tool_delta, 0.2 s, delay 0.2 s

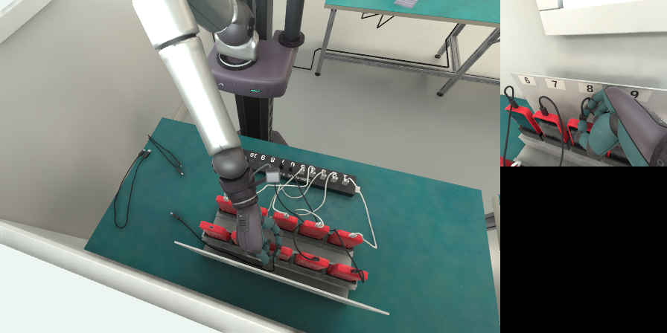R 36 563 68, 61 74 -27, -31 -9 -95, 0, tips 19 37 106, 19 54 109, 7 45 62, -10 43 56, -22 42 51. Base. Camera 754, -5 89 45, 100 6 0

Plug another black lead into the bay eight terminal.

R495499505500495502500t501519488i504481486m500500500r500500500l500500500 B500500500
